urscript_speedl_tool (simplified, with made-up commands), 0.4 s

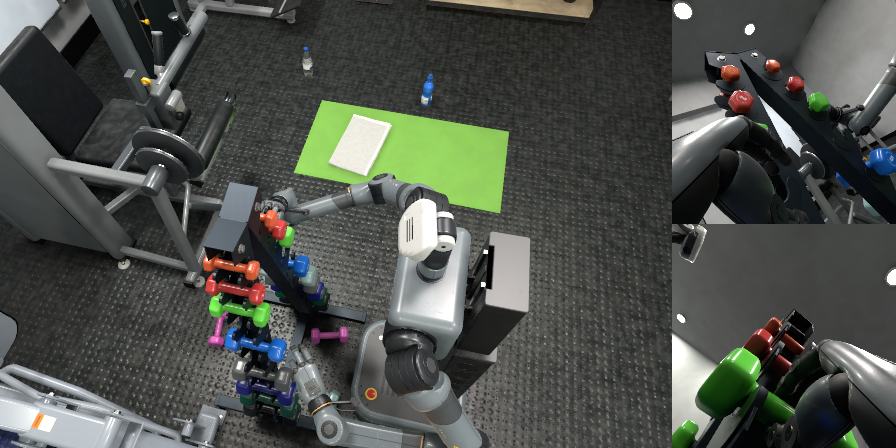R -258 1246 721, -24 -1 -97, -1 -100 1, 22, tips 16 22 124, 25 60 123, 6 61 123, -14 63 120. L -148 1359 359, -39 62 68, 29 78 -55, 50, tips 17 -14 124, 27 -80 124, 6 -80 125, -13 -40 66. Base. Camera 2234, -3 86 51, 100 4 0

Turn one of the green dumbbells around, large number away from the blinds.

right: speedl(in_tool([0.000, 0.051, -0.138, -0.01, 0.00, 0.00]), a=5)
right: rq_move(236)
right: set_thumb([0.001, 0.003, -0.001])
right: set_index([-0.001, -0.002, -0.001])
right: set_middle([0.000, -0.001, 0.000])
right: set_ring([0.000, -0.004, 0.000])
left: speedl(in_tool([0.000, 0.000, 0.001, 0.00, 0.00, 0.00]), a=5)
left: rq_move(122)
left: set_thumb([0.000, 0.000, 0.000])
left: set_index([0.000, 0.000, 0.000])
left: set_middle([0.000, 0.000, 0.000])
left: set_ring([0.000, 0.000, 0.000])
set_base([0.000, 0.000, -0.004])
